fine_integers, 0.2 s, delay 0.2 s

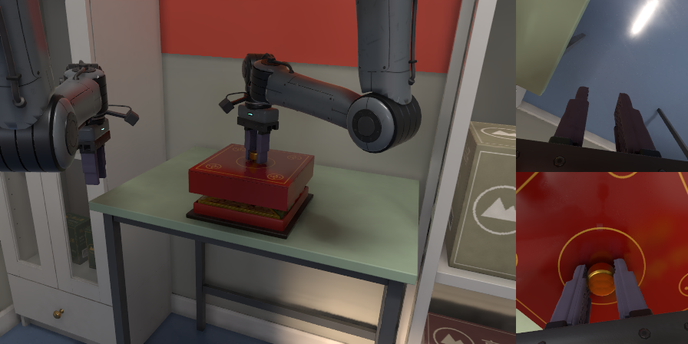R 352 -262 959, 0 0 -100, 98 20 0, 29. L 453 96 934, 0 0 -100, -85 53 0, 31. Base. Camera -451 251 1269, 79 -51 -35, -53 -85 4
35207,-26246,95898,-19800,-24344,-23,2886,45272,9577,93361,15223,-27452,28,3139,0,0,0

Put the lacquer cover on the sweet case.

35264,-26273,94668,-19693,-24432,-23,0,45282,9574,93363,15222,-27462,41,3138,2,4,3
